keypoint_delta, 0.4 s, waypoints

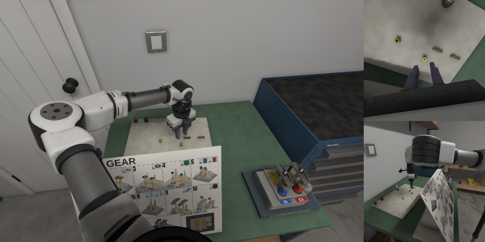R -2 570 498, -1 100 0, 80 0 60, 28. Base. Camera 658, 0 70 71, 100 0 0

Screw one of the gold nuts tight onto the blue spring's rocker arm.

R499564499507501502495500501 B500500500
